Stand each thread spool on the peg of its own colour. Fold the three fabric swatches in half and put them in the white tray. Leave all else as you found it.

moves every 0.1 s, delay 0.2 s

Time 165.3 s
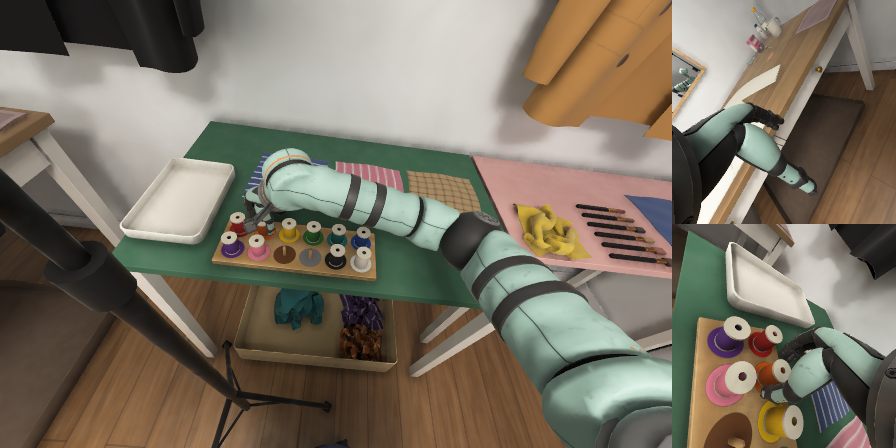C549 R470607342500600500434500575048t513509604i518569605m504570605e559573310 L350578250500600500590500456081t513510603i518411604m503411605e387509169 E480532

R501487499
R501487499
R501488499
R501491499
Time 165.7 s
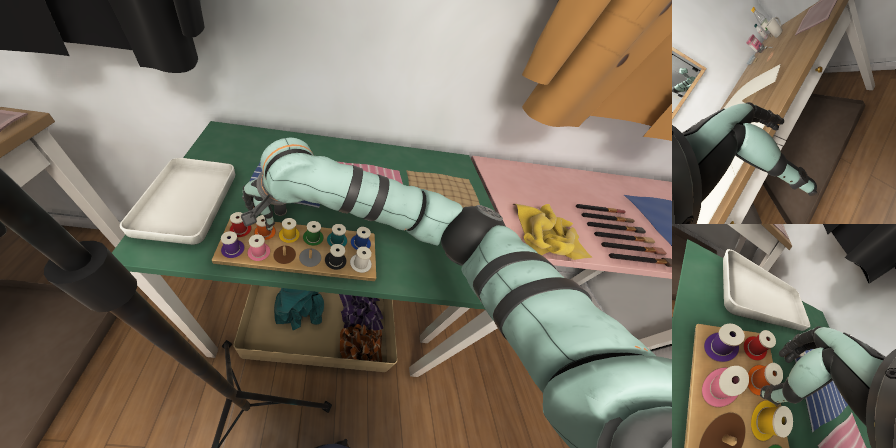C549 R470601342500600500434500575048t513509604i518569605m504570605e558570311 L350578250500600500590500456081t513510603i518411604m503411605e387509169 E480532

hold
hold
hold
R502497501
R503496503
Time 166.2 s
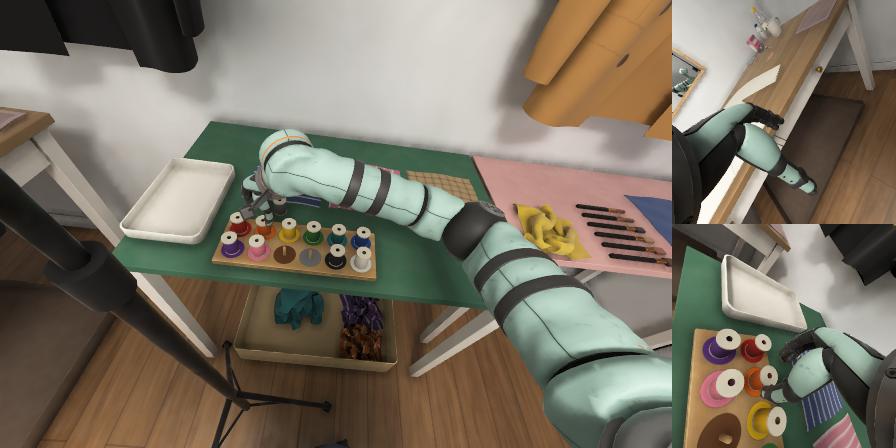C549 R470599342500600500434500575048t513509604i518569605m504570605e558569311 L350578250500600500590500456081t513510603i518411604m503411605e387509169 E480532

R504495506
R504494510
R505494515
R507495519
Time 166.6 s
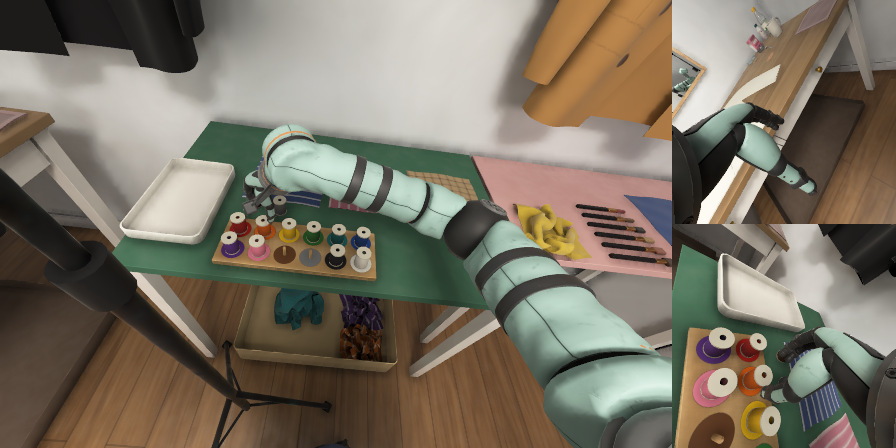C549 R471598344500600500434500575048t513509604i518569605m504570605e559568312 L350578250500600500590500456081t513510603i518411604m503411605e387509169 E480532

R508497523
R509500524
R508504522
R507508518
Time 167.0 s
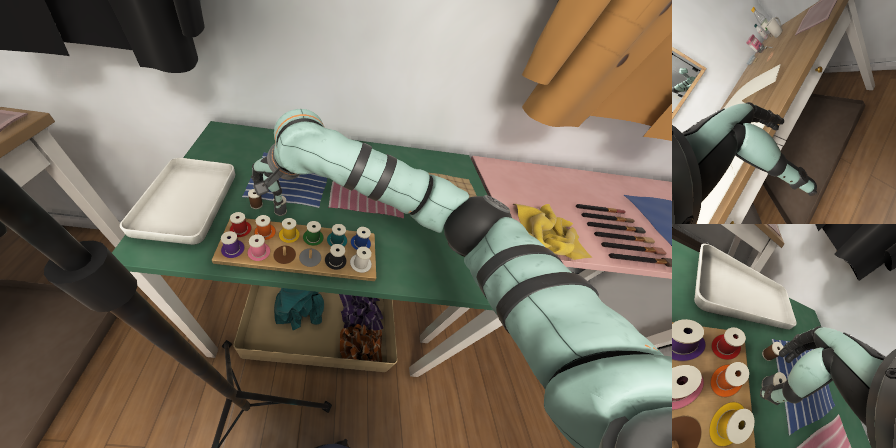C549 R474598355500600500434500575048t513509604i518569605m504570605e559566312 L350578250500600500590500456081t513510603i518411604m503411605e387509169 E480532

R505510512
R504509506
R503506503
R502504501
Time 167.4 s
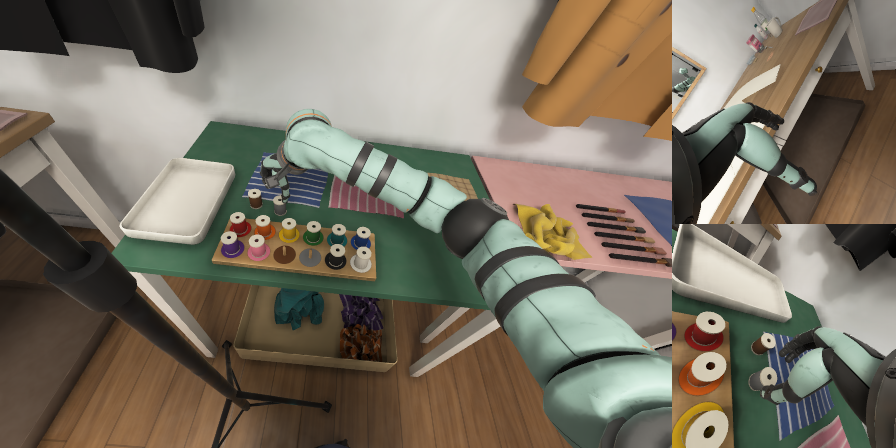C549 R476602360500600500434500575048t513509604i518569605m504570605e558567312 L350578250500600500590500456081t513510603i518411604m503411605e387509169 E480532

hold
hold
hold
R501502500
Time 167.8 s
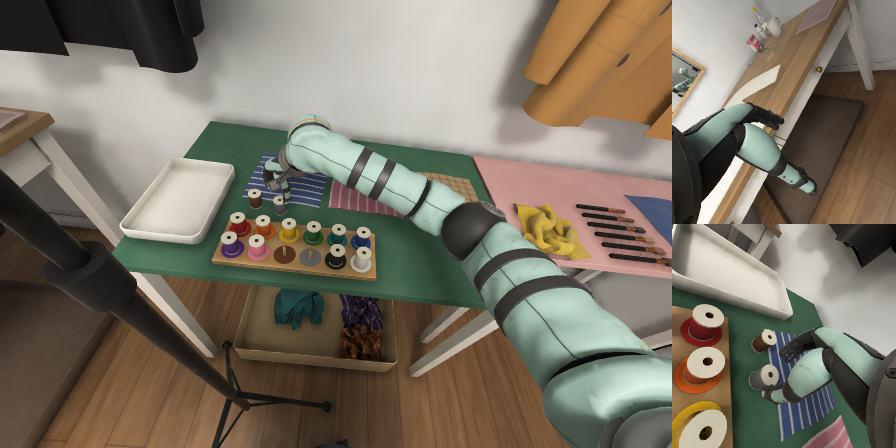C549 R476603361500600500434500575048t513509604i518569605m504570605e558569311 L350578250500600500590500456081t513510603i518411604m503411605e387509169 E480532

R501505501
R501508501
R501509500
R501509499
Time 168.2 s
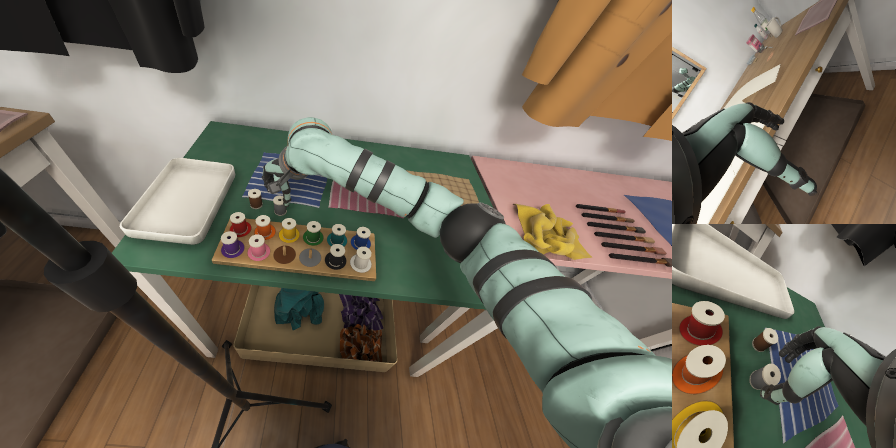C549 R476605362500600500434500575048t513509604i518569605m504570605e558569311 L350578250500600500590500456081t513510603i518411604m503411605e387509169 E480532

R501508499
R502507499
R502505499
R501502499
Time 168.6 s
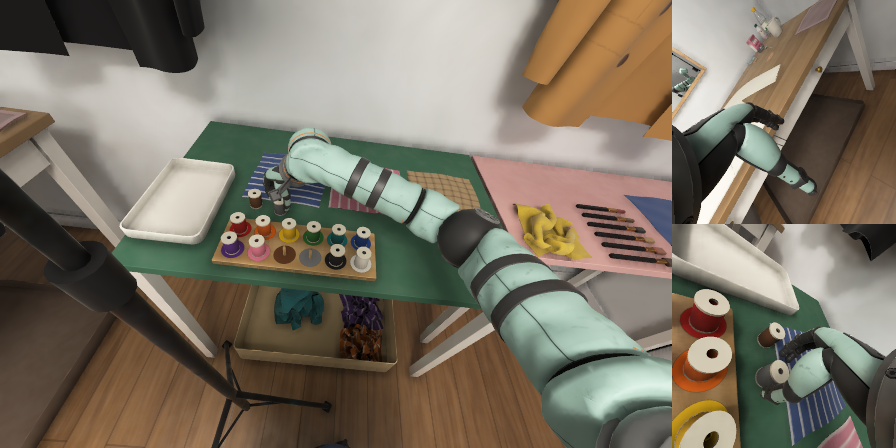C549 R476610362500600500434500575048t513509604i518569605m504570605e558572310 L350578250500600500590500456081t513510603i518411604m503411605e387509169 E480532

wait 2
Rt500504500i500497500m500497500
Rt500506500i500495500m500495500
Rt500506500
Rt500505500i500495500m500495500
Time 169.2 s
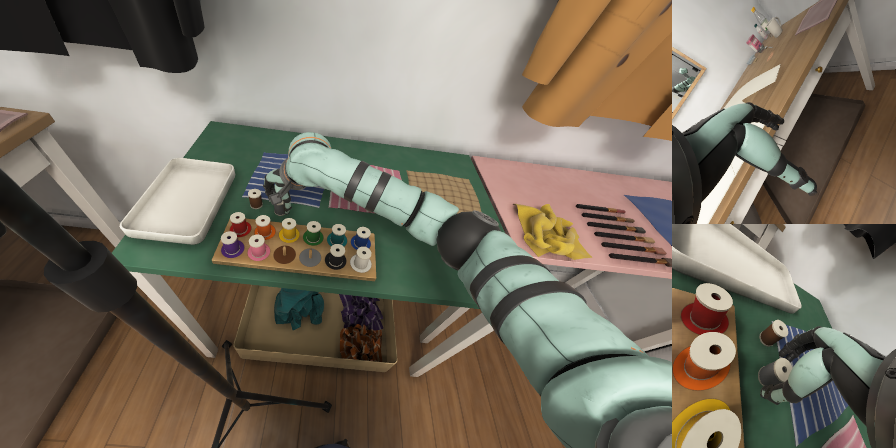C549 R476612362500600500434500575046t513510604i517568605m504569605e558573310 L350578250500600500590500456081t513510603i518411604m503411605e387509169 E480532

Rt500504500i500495500m500495500
Rt500504500i500495500m500495500
Ri500495500m500495500
Rt500504500i500495500m500495500
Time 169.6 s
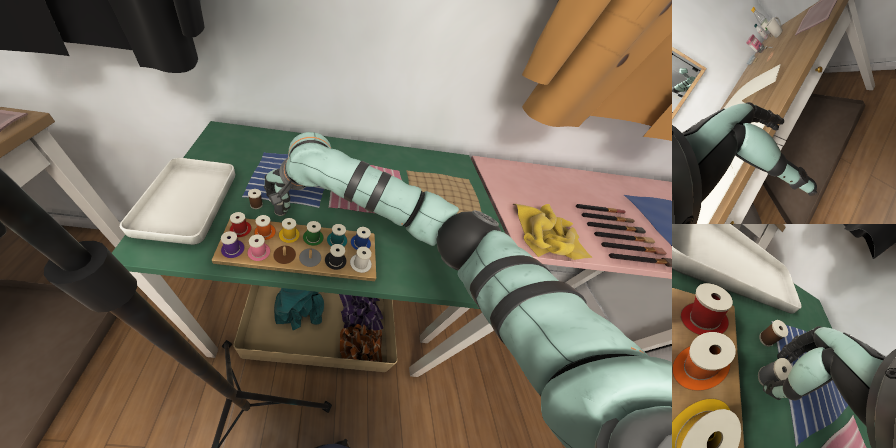C549 R476611362500600500434500575032t513517604i517561605m504562605e558573310 L350578250500600500590500456081t513510603i518411604m503411605e387509169 E480532

Rt500504500i500495500m500495500
Ri500495500m500495500
Rt500499500i501500500m500495500
Rt500503499i500498499m500500499
